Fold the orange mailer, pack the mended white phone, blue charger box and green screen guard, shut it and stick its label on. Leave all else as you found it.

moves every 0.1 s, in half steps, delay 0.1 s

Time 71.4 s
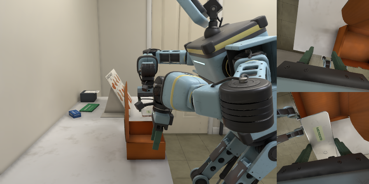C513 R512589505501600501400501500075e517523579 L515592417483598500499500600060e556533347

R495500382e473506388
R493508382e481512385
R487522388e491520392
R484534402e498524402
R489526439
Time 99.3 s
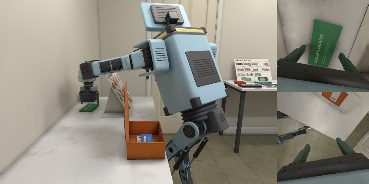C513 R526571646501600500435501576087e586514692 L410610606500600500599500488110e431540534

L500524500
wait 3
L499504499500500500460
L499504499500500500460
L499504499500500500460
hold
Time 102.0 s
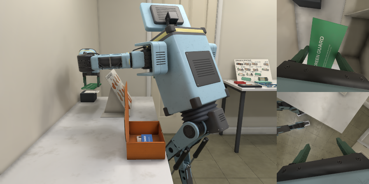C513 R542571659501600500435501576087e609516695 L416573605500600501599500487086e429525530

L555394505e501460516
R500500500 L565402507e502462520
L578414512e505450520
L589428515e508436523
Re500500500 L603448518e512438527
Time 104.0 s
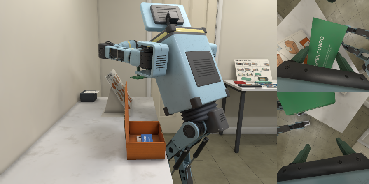C513 R542572659501600500435501576087e609516695 L506564629500600499565499424086e447513580

hold
hold
R500502500
R500502500
hold
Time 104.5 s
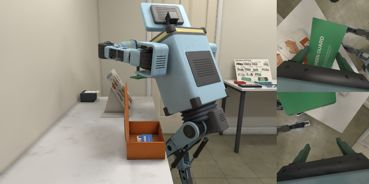C513 R542572659501600500435501576087e609516695 L506564629501600500565500424086e447513580

hold
B498501502
B493504509
B485509519
B477514529
B469518539
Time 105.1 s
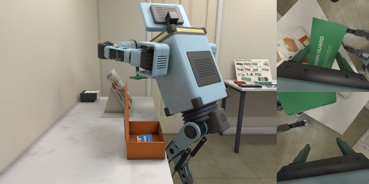C513 R540572656501600499433501574087e606516692 L505564625501600499567499426086e447513574

B462521547
B456524555
B451527561
B446529567
B442531571
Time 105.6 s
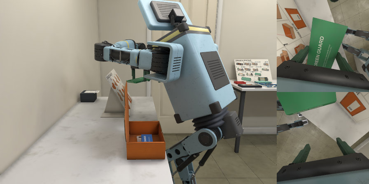C513 R529572625501600500421501561087e587516673 L500564588501600500579499439086e452513527

B440532575
B438533577
B438532577
B438532577
B440531574
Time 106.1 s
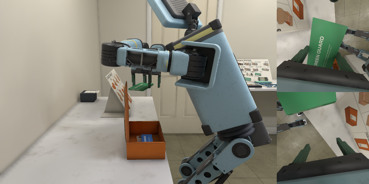C513 R522572576501600500407501536087e565516638 L505564532501600500593499464086e476513461

B443531571
B447529566
B452526559
B458523552
B465520545
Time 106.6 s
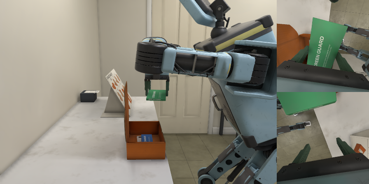C513 R529572530501600501401501512087e555516602 L524564483500600501599500488086e513513408

B472516537
B480512526
B487508516
hold
hold
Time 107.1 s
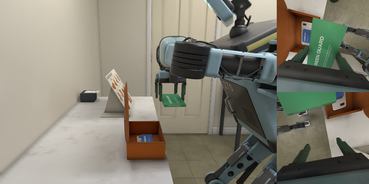C513 R537572510501600501400501499087e553516584 L537563463500600500600500501086e536513387

hold
hold
hold
hold
hold
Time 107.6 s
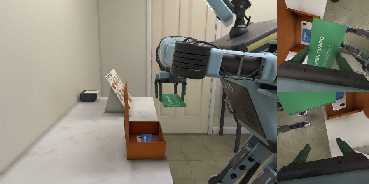C513 R536572510501600500400501499087e553516584 L536564463501600500600499501086e536513387

hold
L465538498
L428578494500502500500
L412596493
L411594494
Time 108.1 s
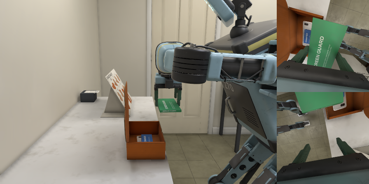C513 R537572510501600500400501499087e553516584 L529572463501600500600499500086e535518386

L411594494500502503500e498546513
L418588493e498540518
L448556495
hold
L497500500
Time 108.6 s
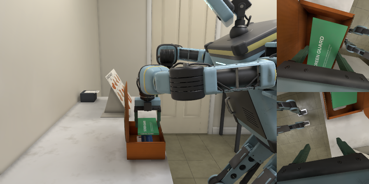C513 R536572510501600500400501499087e553516584 L509594461501600500600499499086e535530390

hold
L499506501
L497536500
L497564500
L497562500
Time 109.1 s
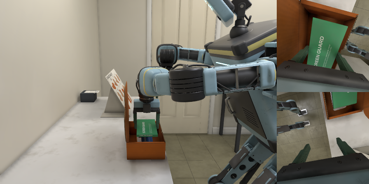C513 R537572510501600500400501499087e553516584 L508597461500600500600500499086e535531390

L497542500
L500520500
L500506500
hold
hold
L500500500500500500512
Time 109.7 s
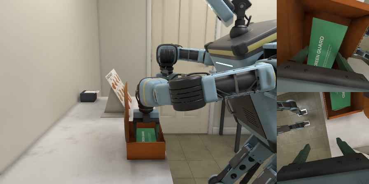C513 R537572510501600500400501499087e553516584 L508607461500600500600500499086e536537391

hold
hold
hold
R473496504493500498463 L500470500
R425492511479502498500 L504418499e495452491
